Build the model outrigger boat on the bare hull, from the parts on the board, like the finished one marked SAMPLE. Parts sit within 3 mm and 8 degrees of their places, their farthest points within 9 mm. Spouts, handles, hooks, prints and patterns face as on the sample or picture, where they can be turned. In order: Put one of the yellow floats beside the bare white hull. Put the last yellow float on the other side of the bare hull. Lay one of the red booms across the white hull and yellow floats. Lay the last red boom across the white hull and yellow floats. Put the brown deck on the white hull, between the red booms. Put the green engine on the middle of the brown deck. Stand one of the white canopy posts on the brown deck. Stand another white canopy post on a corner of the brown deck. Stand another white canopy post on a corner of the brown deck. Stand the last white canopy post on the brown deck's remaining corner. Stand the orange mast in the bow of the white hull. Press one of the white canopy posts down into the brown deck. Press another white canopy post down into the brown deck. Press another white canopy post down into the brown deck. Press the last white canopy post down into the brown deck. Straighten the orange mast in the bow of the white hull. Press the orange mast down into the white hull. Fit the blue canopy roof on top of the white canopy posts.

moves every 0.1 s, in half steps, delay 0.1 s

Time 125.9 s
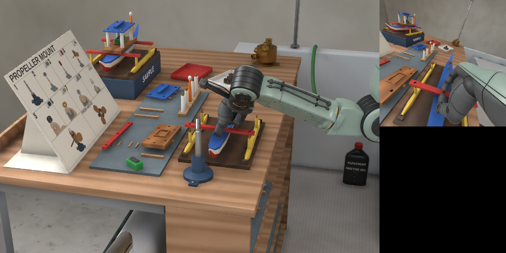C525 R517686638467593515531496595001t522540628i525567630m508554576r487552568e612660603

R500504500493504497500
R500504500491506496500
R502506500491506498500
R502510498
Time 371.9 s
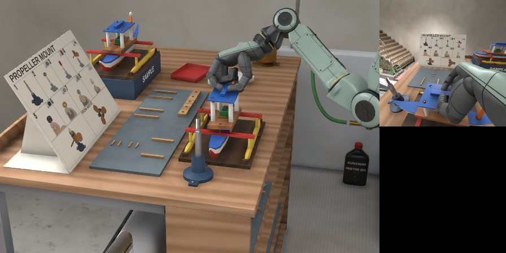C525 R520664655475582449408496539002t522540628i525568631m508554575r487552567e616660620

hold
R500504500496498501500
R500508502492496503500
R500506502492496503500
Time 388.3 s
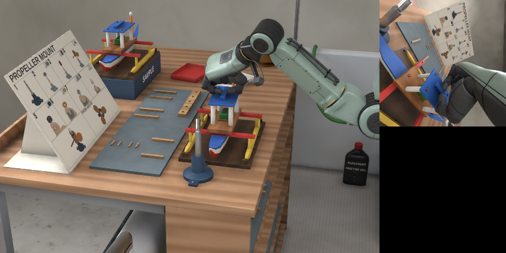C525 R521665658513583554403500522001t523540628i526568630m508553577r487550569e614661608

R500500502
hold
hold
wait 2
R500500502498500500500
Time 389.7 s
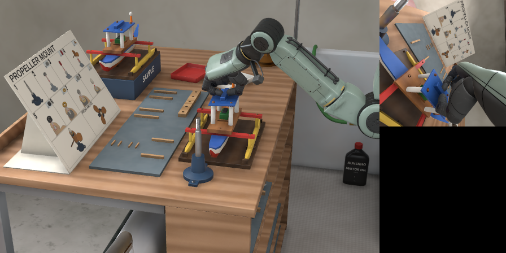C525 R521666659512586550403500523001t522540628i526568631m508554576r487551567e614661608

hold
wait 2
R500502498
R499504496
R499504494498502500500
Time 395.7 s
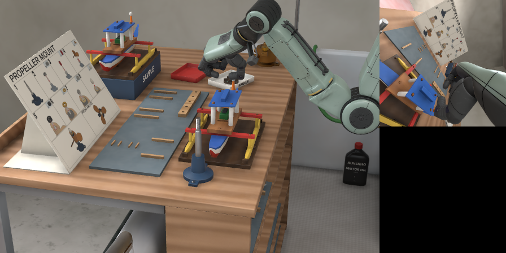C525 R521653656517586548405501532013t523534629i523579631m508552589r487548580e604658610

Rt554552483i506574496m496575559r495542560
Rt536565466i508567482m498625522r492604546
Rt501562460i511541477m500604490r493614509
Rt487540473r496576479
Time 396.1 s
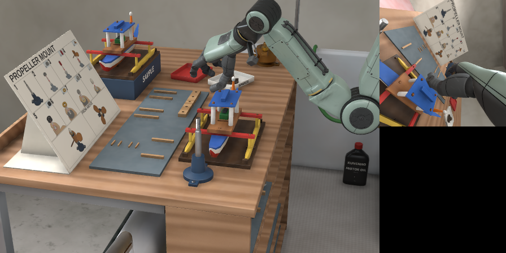C525 R521653656517586548405501532038t583584615i527654631m504627652r482593643e604658610

Rt488518487i503503497m501514488
R500500500t496499501i495482517m500492506
Rt496479513i489445533m499440523r501465519
Rt486461517i490410530m500389499r506406511
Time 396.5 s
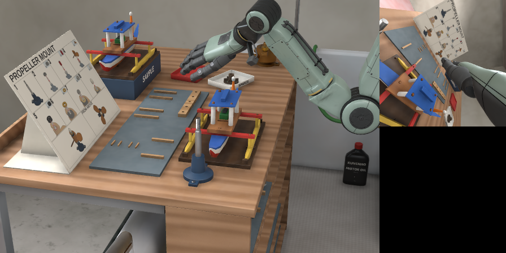C525 R521653656517586548405501532032t572623588i533669620m506679627r478668622e604658610

Rt471450508i496411512m502396457r509388465
Rt463452495m504441442r507425442
Rt474470493i501478496r503476452
Rt485483497i500493498
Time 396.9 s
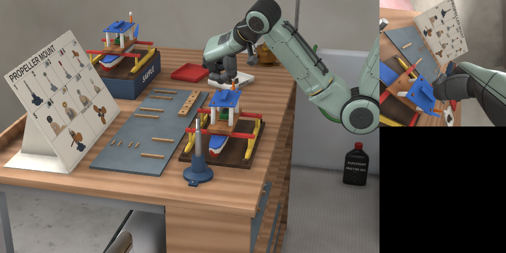C525 R521653656517586548405501532000t543570603i523565651m507556603r486551600e604658609

Rt493497496i501497499m500499496r500500493
R500500500498500500500t497499496i501496499
R502502500494496503500t498500498r500500498
R506502501489494508500t499500498
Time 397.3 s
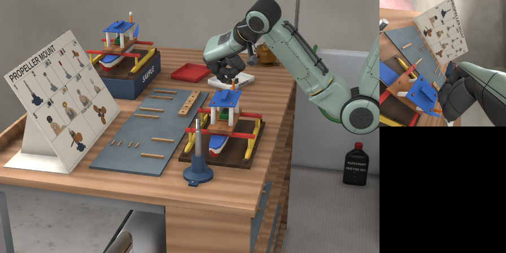C525 R521653656517586548405501532000t529553599i523559649m508552590r486548581e603658610

R509504502482490512500t499500498
R511504502476486515500
R513504502474486515500
R513506502474486515500
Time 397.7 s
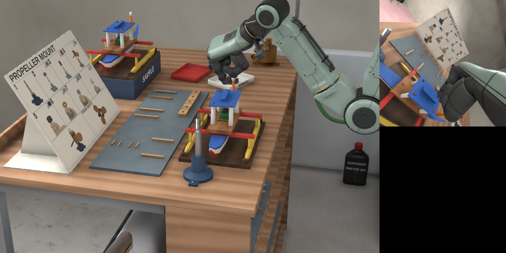C525 R522654656506593537403496525000t527553597i523558649m508552590r486548580e608659612

R511506502474486515500
R511508502474486515500
R511508502473484517500
R511508502473484517500
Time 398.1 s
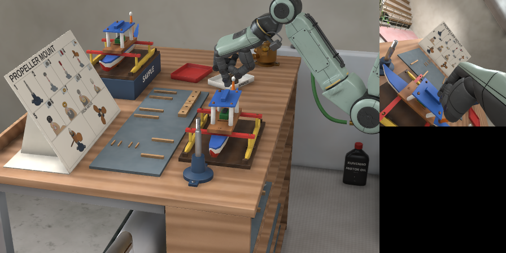C525 R524656655492598518402489515000t527553596i523558649m508552590r486548580e614660614

R511508502474486515500
R511508502474486515500
R511508502473484517500
R509510502474484515500
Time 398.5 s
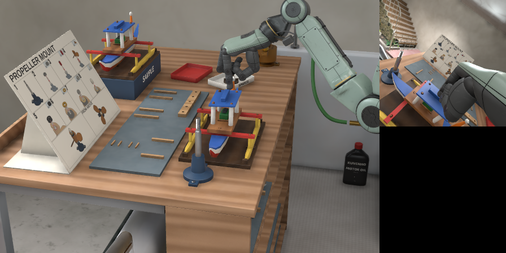C525 R525657655479598497402479507000t527553596i523558649m508552590r486548580e618661615

R509510502476486515500
R506510501480490512500
R504512501485494509500
R504512499492496503500
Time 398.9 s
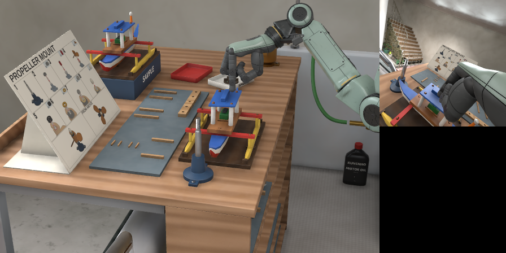C525 R527659654470592477405469502000t527553596i523558649m508552590r486548580e621661616

R502512500496498501500
R500508500
R500504500
hold
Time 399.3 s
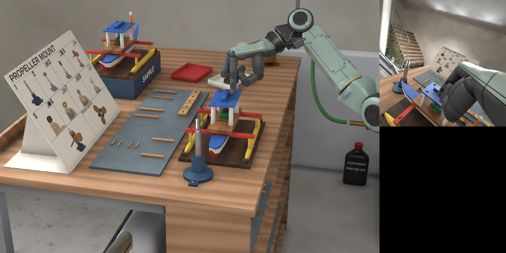C525 R527661654468591472406467501000t527553596i523558649m508552590r486548580e622661616

hold
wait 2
R500504500
R500508498502500500500
R500510498
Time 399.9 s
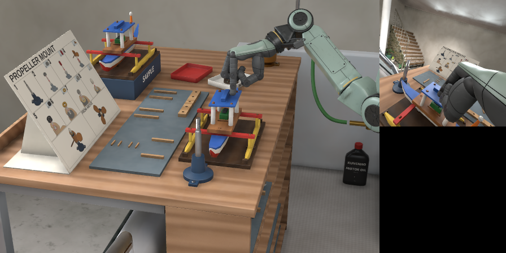C525 R527662654468591473405467501000t527553596i523558649m508552590r486548580e622661615

R500510500
R500510500
R500508500
R500510500
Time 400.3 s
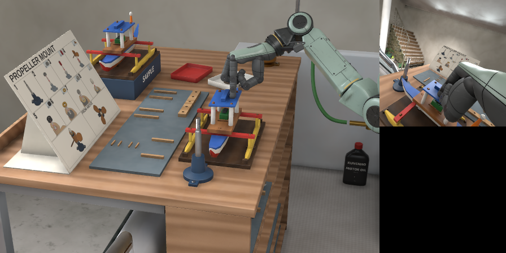C525 R527664654468591473405467501000t527553596i523558649m508552590r486548580e622661614

R500514500
R498518500
R498522498
R498524498i499499500
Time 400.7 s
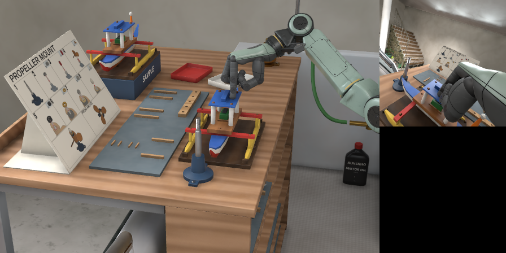C525 R527665654468591474406466501000t527553596i523558649m508552590r486548580e623661614

R498526498
hold
Ri500498499
Ri500497499
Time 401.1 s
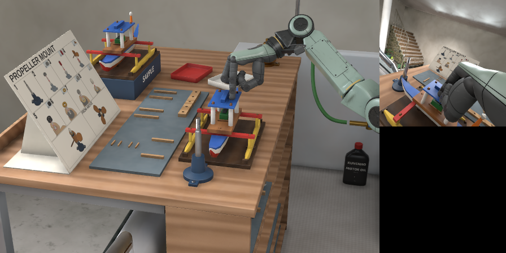C525 R527665654467590474406465501000t527553596i523559649m508552590r486548580e623661614

hold
Ri500496499
Ri500497499
hold
hold
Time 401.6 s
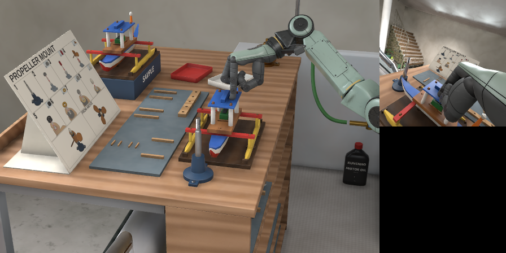C525 R527665654467591474406466501000t527553596i523558649m508552590r486548580e623661614

R500522500
R500518500
R498512500
R498508500
R498504500i500497499
R500500500i500497499
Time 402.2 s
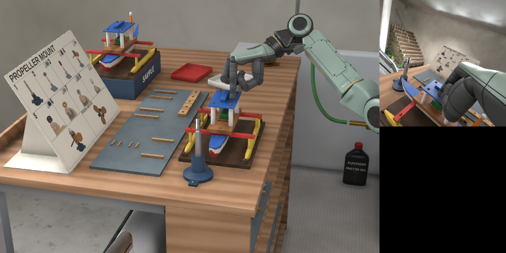C525 R527665654468591473406467501000t527553596i523558649m508552590r486548580e623661614

R500498500
R500496500
R500492498i499500500
R500486500i500501500
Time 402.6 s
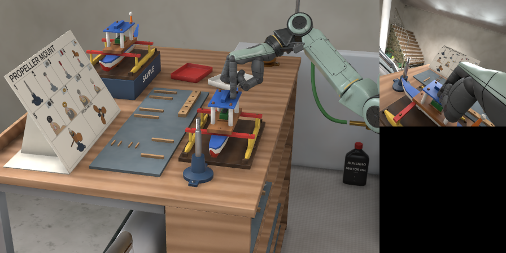C525 R527664654468591473405467501000t527552597i523556649m508552590r486548580e622661615

R500472500
R502456502
R514442512i500502501
R529432525
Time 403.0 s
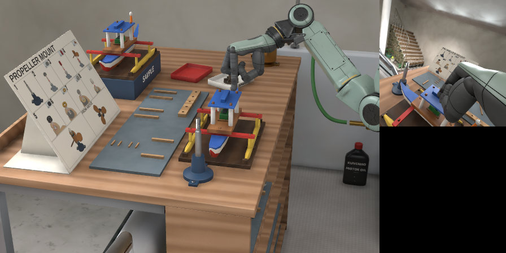C525 R528657654468591473405467501000t527552597i524556648m508552590r486548580e621661617

R548434540
R560444552
R563454553
R555460547
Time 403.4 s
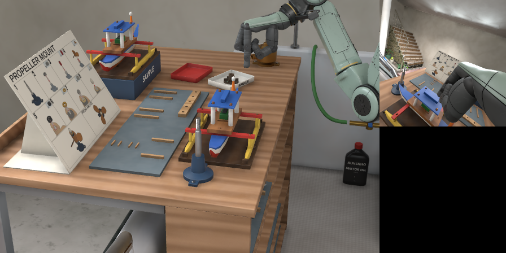C525 R539643664468591474406467501000t527552597i524557649m508552590r486548580e618659626

R541470533
R526482522
R514490512
R507494507
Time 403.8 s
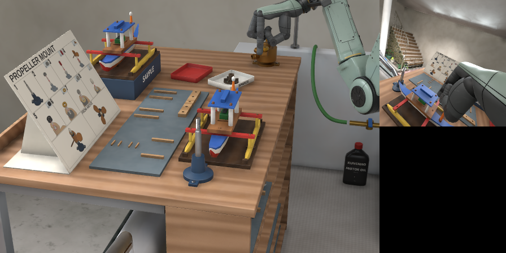C525 R547637670468591473406467501000t527552597i524557649m508552590r486548580e618657634

hold
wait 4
Rt500501502i499504501
Rt499498521i497520505
Rt496478545i496537505
